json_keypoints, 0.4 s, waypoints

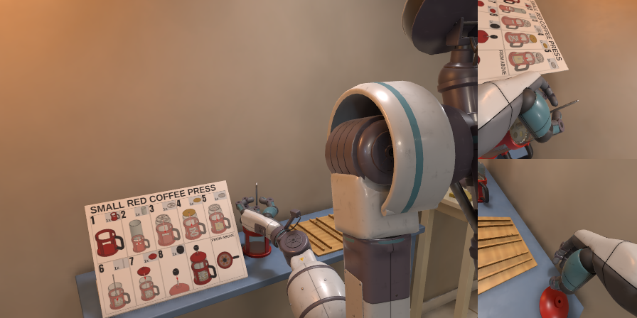R 807 -218 102, 1 8 -100, 71 70 7, 31, tips 21 32 153, 34 83 155, 9 84 154. L 630 242 189, 93 -31 20, -32 -95 3, 4, tips 25 -41 133, 27 -76 135, 9 -55 85. Base. Camera -525 583 699, 93 -23 -29, -25 -97 -3
{"right": {"points": [805.6, -227.6, 222.0, 789.1, -235.5, 100.7, 825.0, -199.9, 104.1], "thumb": [21.1, 32.5, 153.1], "index": [33.7, 83.3, 154.7], "middle": [8.8, 83.9, 154.3]}, "left": {"points": [518.8, 279.1, 164.7, 626.4, 230.6, 189.1, 634.2, 253.3, 188.3], "thumb": [24.7, -41.3, 133.3], "index": [27.1, -76.1, 135.4], "middle": [8.5, -55.4, 85.0]}, "base": [0.0, 0.0, 0.000]}

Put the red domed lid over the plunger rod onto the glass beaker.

{"right": {"points": [815.7, -275.7, 219.6, 796.4, -292.2, 99.5, 835.1, -258.7, 99.6], "thumb": [21.2, 32.4, 153.1], "index": [33.7, 82.5, 154.7], "middle": [8.8, 85.1, 155.1]}, "left": {"points": [469.4, 276.4, 167.8, 576.3, 225.5, 192.3, 585.6, 253.2, 191.4], "thumb": [23.9, -37.4, 133.3], "index": [25.9, -79.1, 135.4], "middle": [8.6, -54.2, 92.9]}, "base": [-0.2, -0.4, 0.000]}
